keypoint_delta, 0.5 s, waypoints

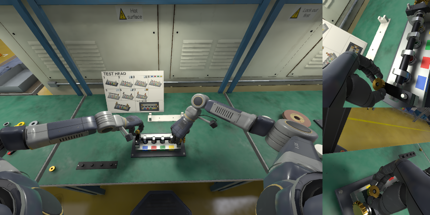R 99 590 285, 0 100 0, -77 0 -63, 18, tips 15 30 124, 24 64 125, 6 64 124, -10 40 61, -21 40 55. L -133 591 334, -1 100 -1, -65 -1 -76, 18, tips 17 -30 124, 24 -62 125, 6 -63 125, -10 -40 61, -21 -39 55. Base. Camera 710, 0 75 66, 100 0 0

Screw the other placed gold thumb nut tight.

R500499500493501480505501520t502512497i499495498m499495498r500501496l500501497 L499499501502500521498500481t498493498i499503499m500505498r500499496l500499497 B500500500
